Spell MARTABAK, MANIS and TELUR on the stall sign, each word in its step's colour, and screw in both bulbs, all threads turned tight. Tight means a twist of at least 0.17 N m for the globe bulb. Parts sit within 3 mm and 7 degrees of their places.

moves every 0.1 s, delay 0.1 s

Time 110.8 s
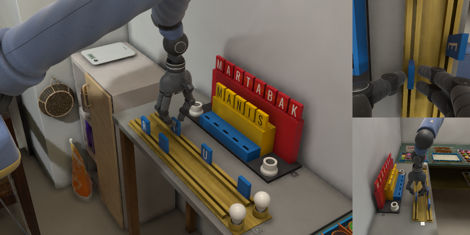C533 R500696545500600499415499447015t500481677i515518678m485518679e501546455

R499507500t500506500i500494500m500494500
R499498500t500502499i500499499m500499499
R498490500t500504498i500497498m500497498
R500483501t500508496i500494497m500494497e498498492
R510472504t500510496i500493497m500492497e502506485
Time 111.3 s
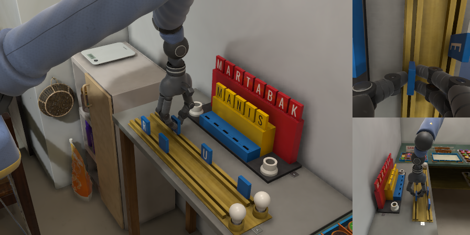C533 R500697545500600500415500447008t500484677i515515678m485515678e502547455

R521465508500500499500e501504485
R531469513503500495500t500508497e498498491
R537478517506500490500i500493498
R535492517506500489500
R530505515505500491500
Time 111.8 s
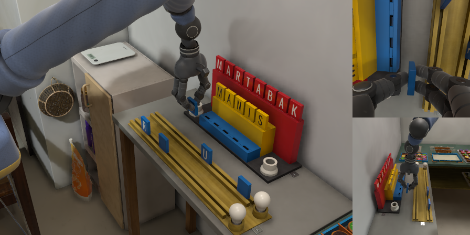C533 R516683551509599506416511447007t500485676i515515678m485514678e501546449

R520509511503500494500
R511508507502500497500
R504503503
R499500500
hold
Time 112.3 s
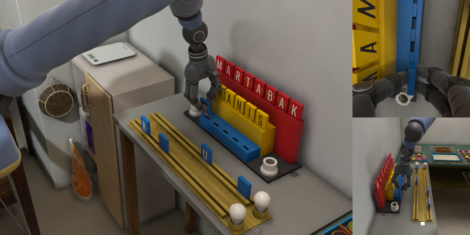C533 R525687555515598510417518448007t500485677i515515678m485514678e502548452

hold
R499506501500500499500
R499512502501499498500
R500509502502499496500
R501503501503500495500
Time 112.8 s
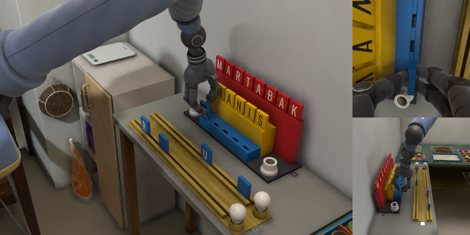C533 R525691556518598511418521447007t500485677i515515678m485514678e503549453

R501501501505500494500
R501502502505500492500
R501503502504500493500
R501503502503500495500
R500501501502500497500
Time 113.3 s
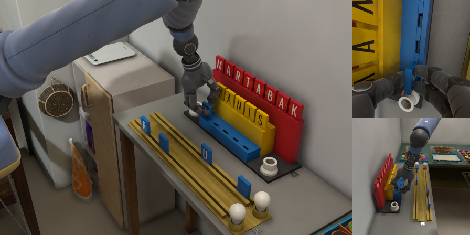C533 R526693557528594518421533449008t500483677i515514677m485513677e504551451

Rt500511495i500495499m500495499
R500500501
hold
Rt500508496i500497499m500496499
Rt500503499i500499500m500499500
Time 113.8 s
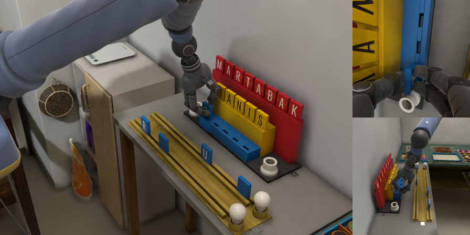C533 R526693557530594519421535449008t500483677i515513677m485513677e504551450

R500499501t500499500i500501500m500501500
R499498501t500498500i500502500m500503500
R499497501t500497499i500504500m500504500
R499496500t500497499i500504500m500504500
R498494500t500497500i500504500
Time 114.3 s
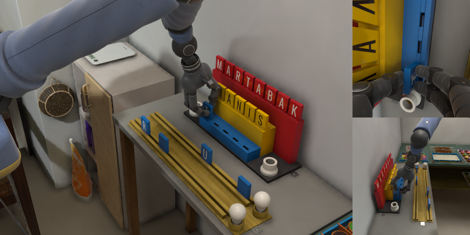C533 R527693557530594519421535449015t500479677i515516677m485516677e504551450

R498489499e500502493
R496483497t500500499i500501501m500502501
R484478488i500501501
R471476478499500501500
R464478470496500506500
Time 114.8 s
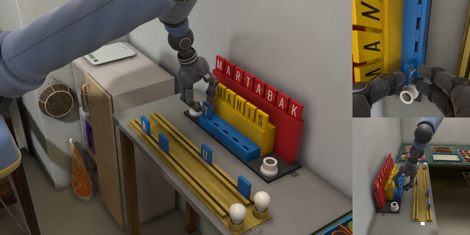C533 R522685553530594519421535449019t500478676i515520678m485519678e502549445

R463483466493500511500
R463490464491500513500e493499477
R463496463490500514500e496503480
R464503463490500514500e499506484
R466510464491501513500
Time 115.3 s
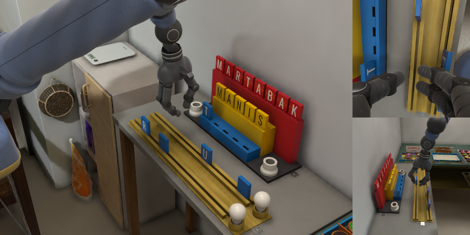C533 R502679534510599507417512446020t500478676i515520678m485520678e496546431

R471520470494501509500
R479525479497500504500
R488521488
R494514495
R497507499
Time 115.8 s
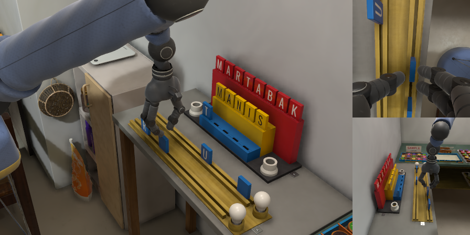C533 R491690522500600500416500446020t500478676i515520678m485520678e498551426

R498501500
hold
hold
R499508500
R499516500500501500500t500503500i500496500m500496500
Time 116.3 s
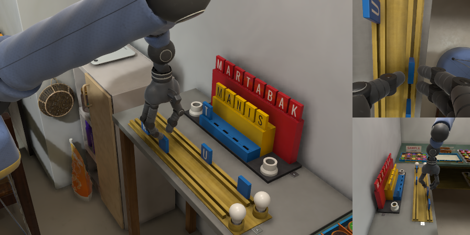C533 R490692521500600500416499446020t500478676i515520678m485520678e499552427

R499517500t500504500i500495500m500495500
R499513500i500495500m500495500
R498507500t500504500i500495500m500495500
R498502500t500504500i500495500m500495500
R498499500t500499500i500498500m500498500
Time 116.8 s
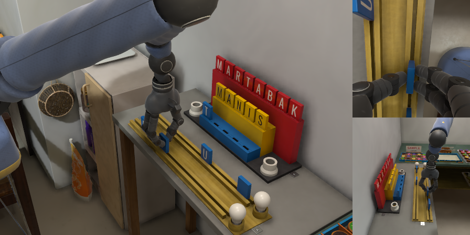C533 R490699521499600499415499447009t500482676i515514678m485514678e502555430

R499497500t500502499i500498499m500498499
R499491500t500506498i500496498m500496498
R500482500500502500500t500509496i500494497m500494497
R505470504500514499500t500508497
R511464508501527499500t500508497i500494498m500494498e492493488
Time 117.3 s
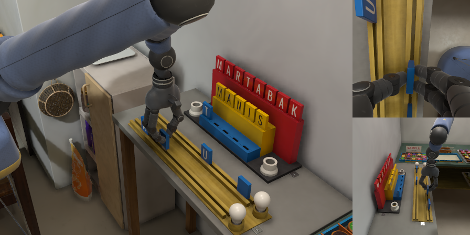C533 R491694521500600500413499451007t500483676i515513678m485513678e501554428

R514470510502538498500e496498490
R516480510502545498500m500493498
R518485511503548498500
R519487512503549498500
R518489512504548499500e503505502
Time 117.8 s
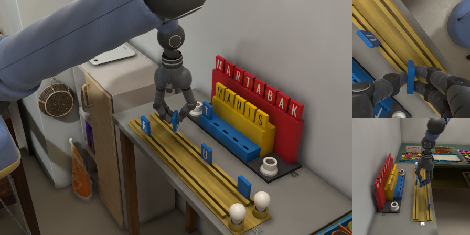C533 R501681527504600503404503528007t500483676i515513678m485513678e498550425

R519491513505548499500e505508501
R520492512505549499500e505507502
R521494512505549499500e506507503
R521495513506548499500
R520497513507548500500
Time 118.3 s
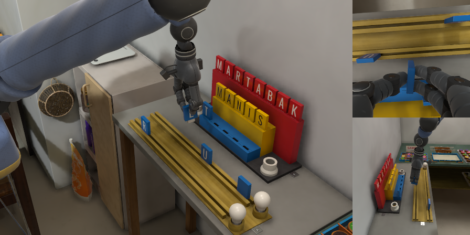C533 R513678534509599505466498594007t500483676i515513678m485513678e499552428

R520499512507548500500
R520501512508548500500
R520503513509548500500e509515503
R520506512509546501500e510517505
R520513511508542501500e511517507
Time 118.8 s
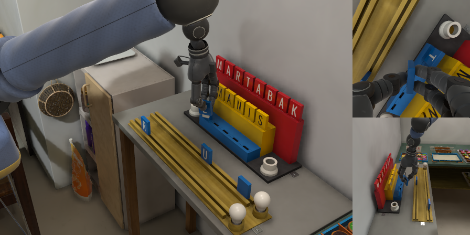C533 R525679541514599508555485582007t500483676i515513678m485513678e503555432

R517516510507534501500
R510515507504518500500
R503511503502505500500
R500504501
hold
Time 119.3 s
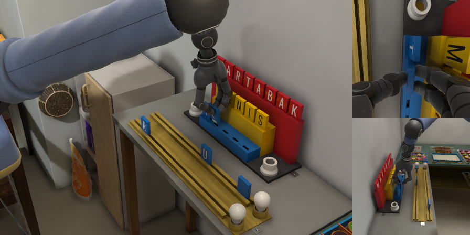C533 R532687545516598510583481552007t500483676i515513678m485513678e507561436

R499498500500500499500
hold
R498499500
hold
hold
hold
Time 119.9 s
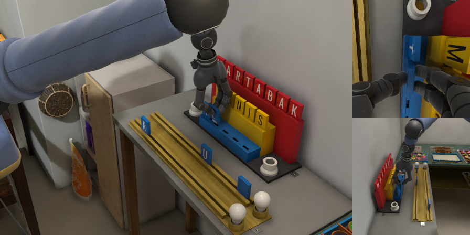C533 R532687545517598510583480552007t500483676i515513678m485513678e507561436

R498498500
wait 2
R499500499500499500500
R500503498500498500500
R501504498
R500504500501500500500
R500504501503500496500
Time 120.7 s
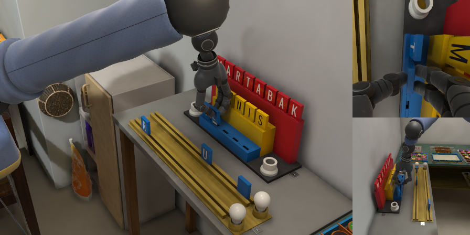C533 R532689545516598510582480554007t500483676i515513678m485513678e507562436

R501505501505500491500
R500505501506500490500
R500505501506500492500
R500502501503500495500t500506498i500492497m500492496
R499500501501500498500
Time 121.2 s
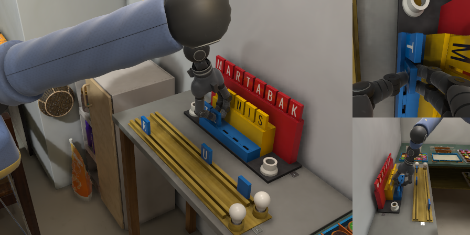C533 R534692545528594518579466551007t500484675i515514679m485513679e508566431

hold
hold
R499498500t500504499i500493497m500493497
Rt500501500i500498499m500498499
R500497501t500499500i500501500m500501500
Rt500498500i500502500m500502500
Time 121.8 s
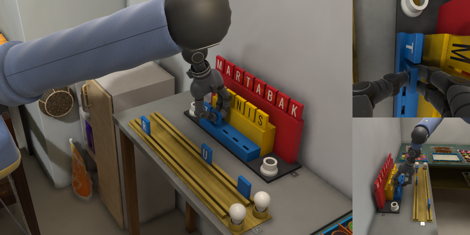C533 R534693546530594519578465551008t500484675i515514679m485514679e508566430

R499496500t500497500i500503500m500503500
R498495499t500497500i500503500m500503500
R498489500
R499483497i500503499m500504499
R501478482t500499501m500503499
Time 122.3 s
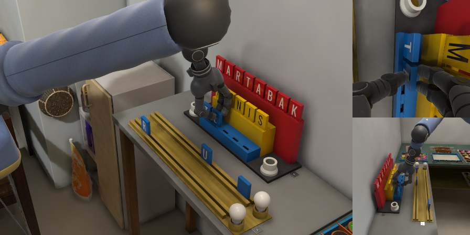C533 R534690546530593519578464551016t500480675i515518679m485518679e507566430

R504477465
R507481453499500501500t500499501e489524445
R508487448498500503500e489532447
R509492448495501506500e490528457
R509495448493501509500m500499500
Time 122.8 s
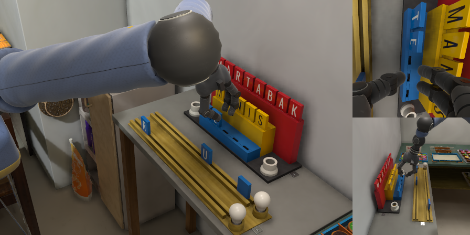C533 R537680526528594519579466551019t500479676i515520678m485521678e501574405

R510497448491501511500
R510498448491501512500
R510501449491502511500e492498488
R509503449492501510500e490483495
R508504451493501508500e490493488
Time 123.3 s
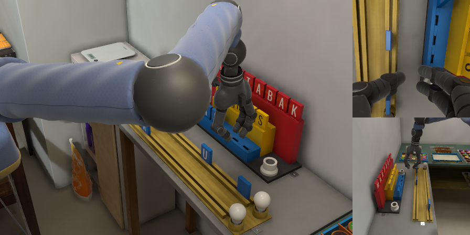C533 R543680497508599507584489553019t500478676i515521678m485520678e496583392

R508507453496501504500e492514482
R507513458497501502500e492521479
R505517465e493516484
R503517474e493505489
R500514486e495496495
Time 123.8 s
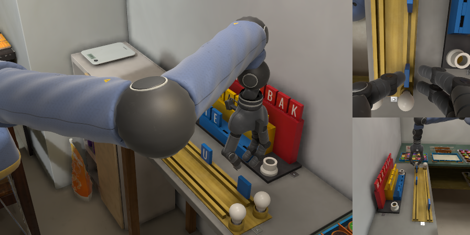C533 R547686473500600501585500552019t500478676i515521678m485520678e491588381

R499510494e499495501
Re501499502
hold
hold
hold
